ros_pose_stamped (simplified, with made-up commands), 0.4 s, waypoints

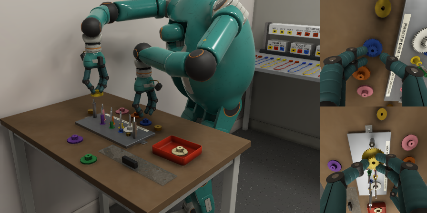R 494 44 138, -1 0 -100, -91 -41 1, 11, tips 0 -16 146, 12 11 147, -12 11 146. L 332 143 50, 0 1 -100, 91 41 0, 22, tips 0 20 146, 12 -19 146, -12 -19 146. Base. Camera 741 1223 506, -38 -86 -35, -92 40 0
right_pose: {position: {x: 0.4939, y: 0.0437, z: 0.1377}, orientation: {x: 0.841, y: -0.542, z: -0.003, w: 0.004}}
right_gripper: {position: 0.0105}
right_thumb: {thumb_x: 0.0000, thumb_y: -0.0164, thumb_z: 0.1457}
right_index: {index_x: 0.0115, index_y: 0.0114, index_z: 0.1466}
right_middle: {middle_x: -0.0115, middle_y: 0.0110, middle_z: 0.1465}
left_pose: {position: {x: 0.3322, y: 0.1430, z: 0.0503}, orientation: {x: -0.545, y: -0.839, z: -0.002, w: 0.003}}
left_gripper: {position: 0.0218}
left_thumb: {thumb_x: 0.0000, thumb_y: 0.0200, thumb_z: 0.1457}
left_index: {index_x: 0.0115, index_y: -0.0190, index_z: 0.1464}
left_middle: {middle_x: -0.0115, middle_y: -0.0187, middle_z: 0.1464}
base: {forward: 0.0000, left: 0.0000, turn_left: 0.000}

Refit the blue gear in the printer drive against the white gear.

right_pose: {position: {x: 0.4939, y: 0.0437, z: 0.1375}, orientation: {x: 0.840, y: -0.542, z: -0.003, w: 0.004}}
right_gripper: {position: 0.0000}
right_thumb: {thumb_x: 0.0000, thumb_y: -0.0092, thumb_z: 0.1435}
right_index: {index_x: 0.0115, index_y: 0.0050, index_z: 0.1443}
right_middle: {middle_x: -0.0115, middle_y: 0.0061, middle_z: 0.1446}
left_pose: {position: {x: 0.3302, y: 0.1419, z: 0.0231}, orientation: {x: -0.545, y: -0.839, z: -0.001, w: 0.003}}
left_gripper: {position: 0.0213}
left_thumb: {thumb_x: 0.0000, thumb_y: 0.0195, thumb_z: 0.1456}
left_index: {index_x: 0.0115, index_y: -0.0189, index_z: 0.1465}
left_middle: {middle_x: -0.0115, middle_y: -0.0186, middle_z: 0.1464}
base: {forward: 0.0000, left: -0.0001, turn_left: 0.000}
